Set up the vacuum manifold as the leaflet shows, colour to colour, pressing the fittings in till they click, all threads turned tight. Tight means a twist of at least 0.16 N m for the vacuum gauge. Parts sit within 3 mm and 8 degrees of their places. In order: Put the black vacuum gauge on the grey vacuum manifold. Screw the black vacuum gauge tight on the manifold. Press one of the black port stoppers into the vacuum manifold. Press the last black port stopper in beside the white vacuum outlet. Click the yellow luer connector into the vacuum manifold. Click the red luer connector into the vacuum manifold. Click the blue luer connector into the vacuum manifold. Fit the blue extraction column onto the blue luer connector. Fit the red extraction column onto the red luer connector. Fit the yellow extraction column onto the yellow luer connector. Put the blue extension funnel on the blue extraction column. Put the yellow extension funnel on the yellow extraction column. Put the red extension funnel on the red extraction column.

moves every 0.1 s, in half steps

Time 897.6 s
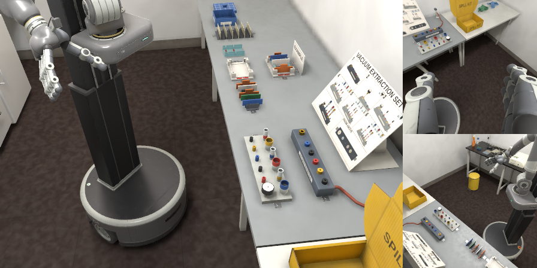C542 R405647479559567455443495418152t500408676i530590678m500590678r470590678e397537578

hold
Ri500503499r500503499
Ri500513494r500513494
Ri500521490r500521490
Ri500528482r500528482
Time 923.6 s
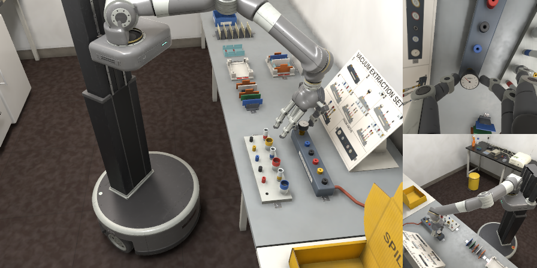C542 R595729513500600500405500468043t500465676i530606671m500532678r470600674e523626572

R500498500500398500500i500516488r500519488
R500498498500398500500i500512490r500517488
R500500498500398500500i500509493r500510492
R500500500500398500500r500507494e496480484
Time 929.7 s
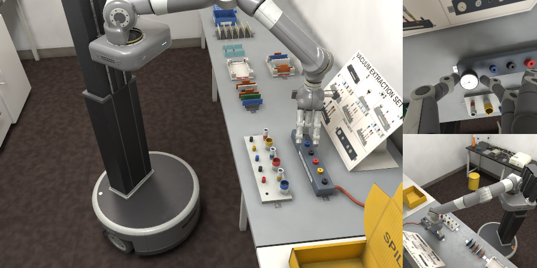C542 R595729513500600500496500400045t500465676i530621661m500533678r470624658e522619565

R500500500500404500500i500503497
R500500500500404500500i500504496
R500498500502402500500
R500500500502402500500i500503497
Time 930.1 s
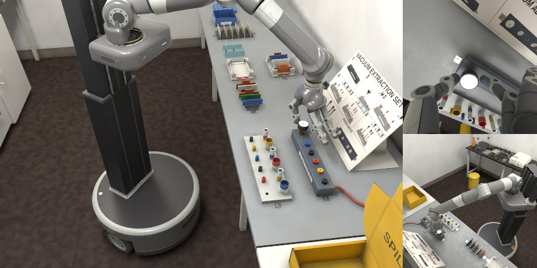C542 R595729513500600500565500424045t500465676i530621660m500533678r470624657e521615561

R500500500500402500500
R500500502500402500500
R500500502500404500500i500503497e496492484
R500498500500404500500
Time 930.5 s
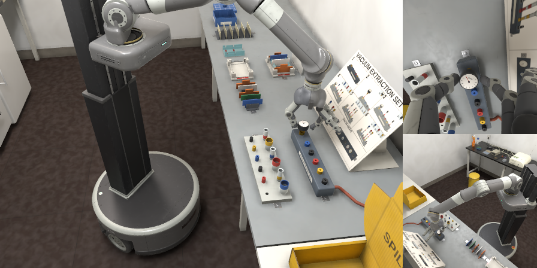C542 R595729513500600500599500490045t500465676i530619662m500533678r470624657e520612556

R500500502500402500500i500503497
R500500500500402500500i500503497
R498500500500404500500t500504500i500506495m500496500
R500498500500412500500t500505500m500495500
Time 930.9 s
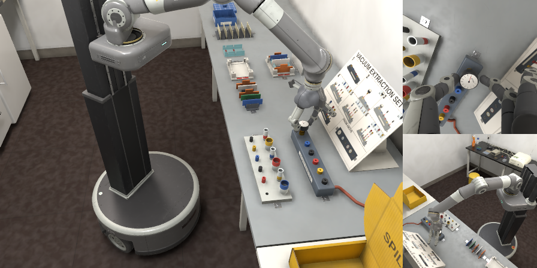C542 R595729513500600500580500560043t500466676i530620661m500532678r470624657e519609550

R500498500500426500500m500495500
R500500500500458500500t500499500m500495500
R500500500500494500500t500504499i500501499m500495499
R500500502500546500500t500509498i500497503m500487496r500496503
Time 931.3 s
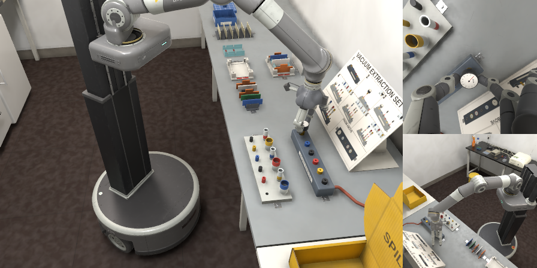C542 R595729513500600500566500575038t500467676i530624658m500528678r470624657e518608547

R500502500500588500500t500515496i500493506m500480493r500492506e509510528
R500502500500604500500t500515496i500490508r500492507
R500500500500606500500t500516496m500479493r500492506
R500500500500606500500t500516495i500492506r500492506
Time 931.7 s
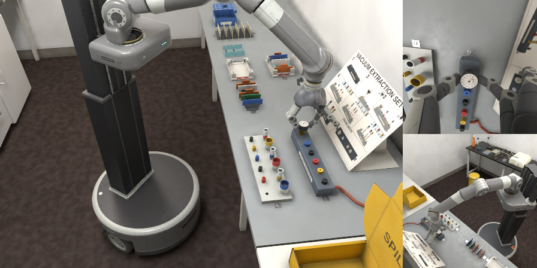C542 R595729513500600500600500506035t500469676i530614666m500527678r470615665e519611553

R500500500500606500500i500492505r500492506
R502500500500606500500i500492505r500497502
R502500500500606500500i500493504e505518530
R502500500500604500500i500492504
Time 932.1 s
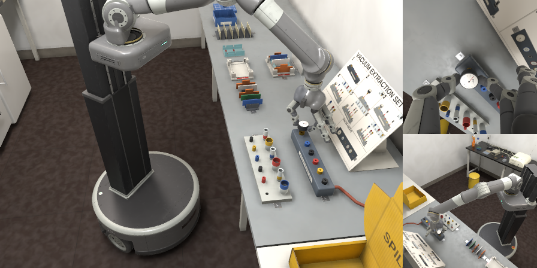C542 R595729513500600500572500431035t500469676i530606671m500527677r470608670e521614559

R502500500500604500500i500493504r500499501
R502500500500606500500i500493504r500497502
R502500500498606500500i500494503
R502500500498606500500r500499500e505522526
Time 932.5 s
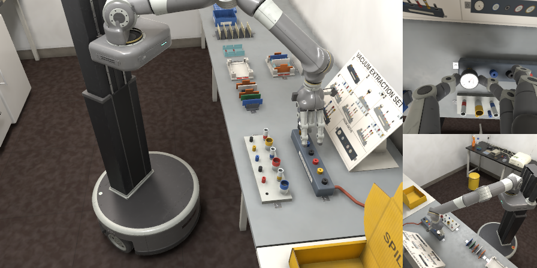C542 R595729513499600500499500400035t500469676i530598675m500527678r470606672e522618564

R502500500500606498500
R502500500500604498500i500498501r500499500
R502500500500606500500t500515496r500496502
R502500500500606500500r500494503e503528522
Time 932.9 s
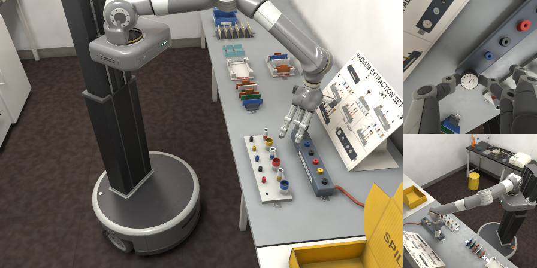C542 R595729513500600500427500432035t500469676i530595676m500527678r470604672e523622569

R502500500500604500500
R502500498500606500500r500495502
R502500498500606500500r500496502
R500500498500604500500t500514496r500496502
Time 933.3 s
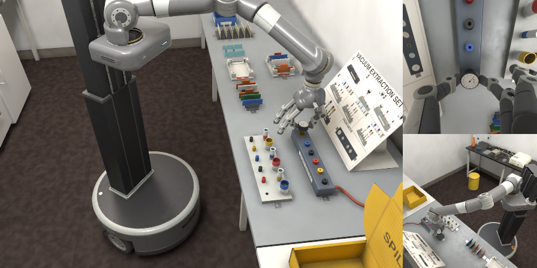C542 R595729513500600500400500496035t500470676i530595677m500528678r470598675e523628573

R500500500500596500500e500526516
R500500500500562500500
R498500494498524500500
hold
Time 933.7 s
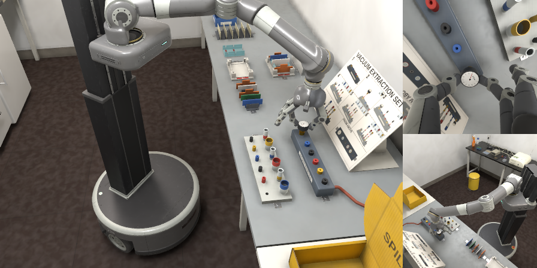C542 R595729514500600500409500542034t500470676i530595677m500527678r470596676e523631575

R496500492
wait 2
R500500498500500500500
hold
R498500498
hold
R500500500500500500500
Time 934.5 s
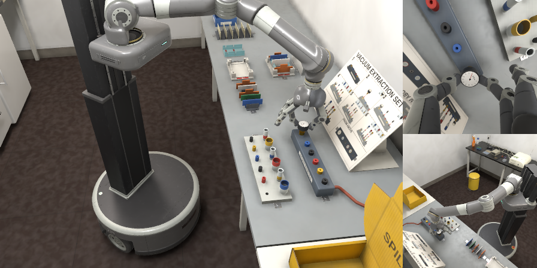C542 R596729515500600500409500541034t500470676i530595677m500527678r470596676e523631575

hold
hold
hold
R498500494t500510497m500483495r500499500
R496500490t500503499m500494498
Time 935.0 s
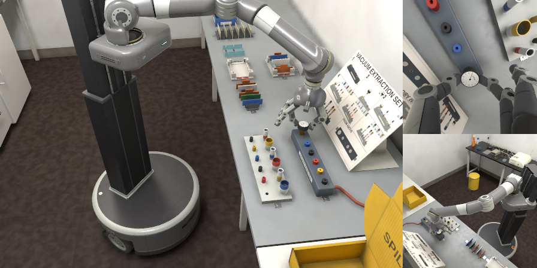C542 R596729514500600501409499541034t500470676i530595677m500528678r470595676e523631575

Rt500499500m500501500r500501500
R496498492t500498500m500502500r500501500
R496490494t500497500m500503500
R496480496t500496500m500503500
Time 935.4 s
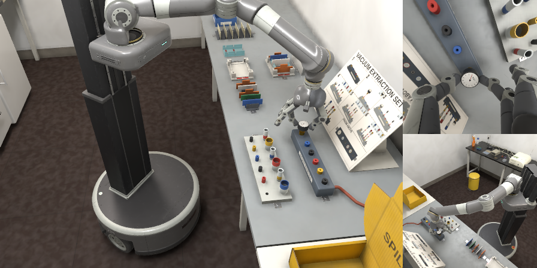C542 R595727513500600500409500541040t500467676i530595677m500531678r470596676e523631575

R498472500t500494500i500514492m500505500r500514492
R498468500498500500500t500496500i500517491r500517490
R490468500494494498500i500517490r500516490
R482474501490488498500i500516489m500501500r500516489
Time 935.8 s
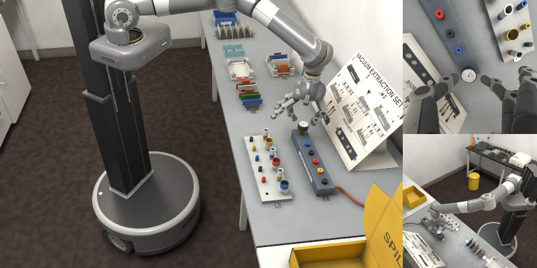C542 R594722513501600498408501540048t500463676i530610668m500535678r470611668e523626578

R486486504492490500500i500512491r500513490e493476528
Ri500511491r500510492e496472498
Re496468484
Rr500504496e497468480
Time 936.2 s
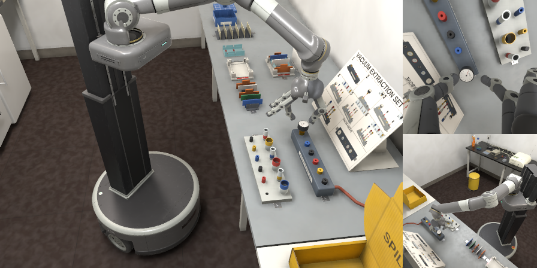C542 R592720513501600495407503536049t500463676i530622660m500535678r470621660e522619579

R498498500t500501500i500503497m500499500r500503497e497468478
R490496500494492498500t500509500m500491500e492460500
R474494499484482498500t500512500m500488500e485454536
R462492507480476495500t500505500m500496500e482458559
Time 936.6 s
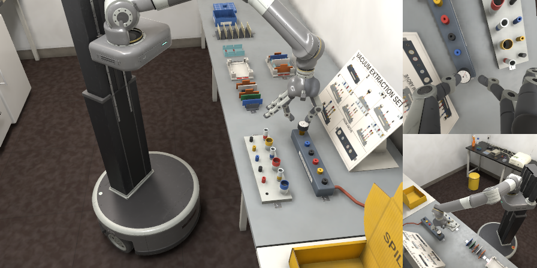C542 R589719513504599488404507526033t500471676i530621660m500527678r470621661e520611580

R460494507478474495500t500505499i500502498m500493498r500503497e478464565
R460498503476474497500t500504500i500503497m500496500r500504496e476466559
R460500501476474497500t500504499m500493498r500503497e476470553
R458502503478474495500t500509497i500500499m500487496r500500499e476472549
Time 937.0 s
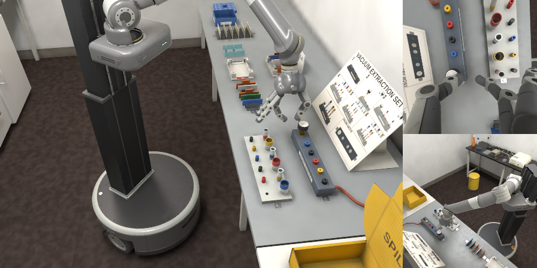C542 R581719513510596474401512507025t500474676i530620661m500523678r470620661e515603593

R458502503478474495500t500501500i500504496m500498500r500505496e477472543
R460504501476474497500t500506498i500502498m500493498r500503497e477470531
R460506501476474497500t500497502i500507494m500506503r500507494e477466519
R458506501478474495500t500498501i500505496e480458501
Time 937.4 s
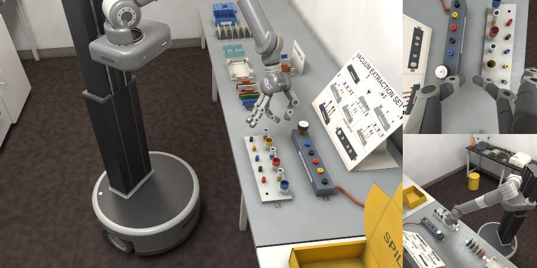C542 R571720514522589460403515481017t500478675i530620661m500518676r470620661e509595599

R458508499478474495500e483446473
R456510497478476497500t500499501i500504497
R458510497480476497500e487438412
R462508499480476497500e489452408
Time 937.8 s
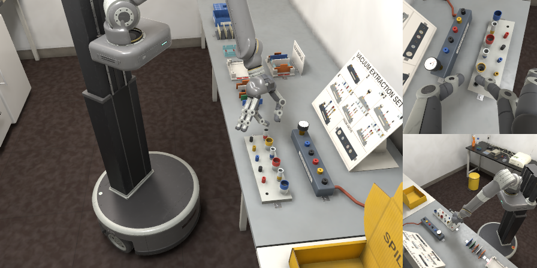C542 R562722513532581452409513461023t500476676i530623658m500522678r470624658e506582587

R466508501480474495500
R462512501478474495500
R462516501478474495500
R460518499478474495500
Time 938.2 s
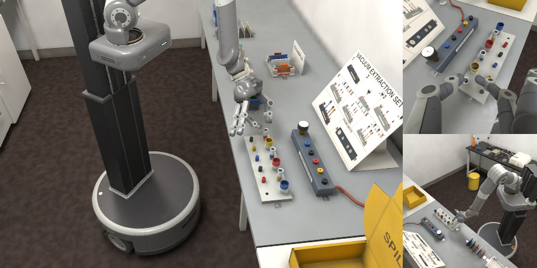C542 R554724513545572447419507442023t500476676i530623658m500522678r470624657e506579574

R460522499478474495500
R460526499478474495500
R462532499480474495500
R470534499484480496500
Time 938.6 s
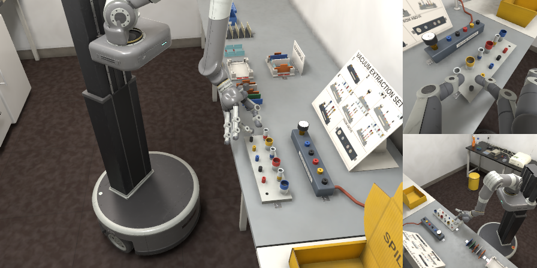C542 R546730513557562447432499426023t500476676i530623658m500522678r470624657e513590573

R480532499490488496500
R490526500494494498500
hold
hold
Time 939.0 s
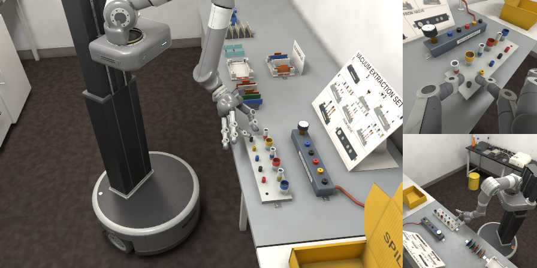C542 R544735513561559447435497424023t500476676i530623658m500522678r470624657e517599573

hold
hold
hold
R500516500
R498532502
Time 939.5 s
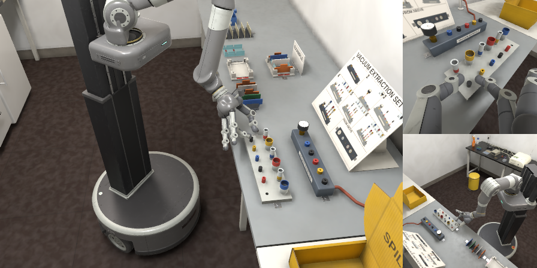C542 R544737513560559447435498424023t500476676i530623658m500522678r470624657e517600572

R498534500
R500528500t500504500m500496500e510532502
R498520500t500505500m500495500e508520506
R500510500t500505500m500495500
